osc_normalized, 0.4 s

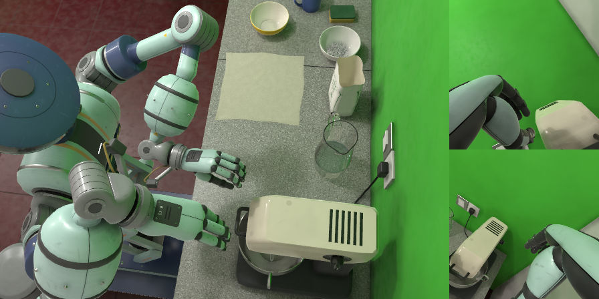R 453 -247 636, 0 0 -100, 100 0 0, 96, tips 15 -12 123, 21 106 124, 4 106 125, -13 107 122. L 488 -61 367, 77 -22 -60, -62 -2 -79, 21, tips 16 -30 123, 21 -65 124, 4 -68 125, -12 -71 122. Camera 593 -426 1360, -13 41 -90, 99 15 -7

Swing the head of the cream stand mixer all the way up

[0.000, 0.000, 0.000, 0.000, 0.000, 0.000, -1.00, 0.000, 0.000, 0.000, 0.000, 0.000, 0.000, 0.000, 0.000, 0.000, 0.000, 0.000, 0.000, -0.022, -0.091, -0.266, -0.104, -0.310, -0.236, 0.35, 0.000, 0.000, 0.000, 0.000, -0.007, 0.001, 0.000, 0.000, 0.000, 0.000, 0.000, 0.000]
